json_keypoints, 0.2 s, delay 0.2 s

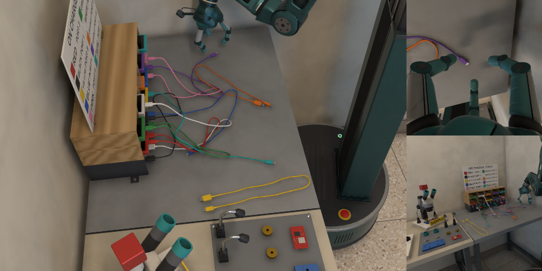R 446 -121 52, -8 -12 -99, -52 -84 14, 65, tips 0 -47 152, 34 20 152, -32 19 152. Base. Camera 245 1081 1058, 13 -61 -78, -99 -14 -6
{"arm": {"points": [454.7, -106.8, 170.9, 467.7, -85.2, 46.0, 423.5, -157.2, 58.1], "thumb": [0.0, -46.6, 152.3], "index": [34.0, 19.6, 152.3], "middle": [-32.1, 18.5, 152.2]}, "base": [0.0, 0.0, 0.000]}

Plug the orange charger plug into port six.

{"arm": {"points": [454.7, -106.8, 170.9, 458.3, -100.5, 48.6, 432.9, -141.9, 55.5], "thumb": [0.0, -26.2, 152.3], "index": [17.9, 10.1, 152.4], "middle": [-16.0, 9.0, 152.3]}}
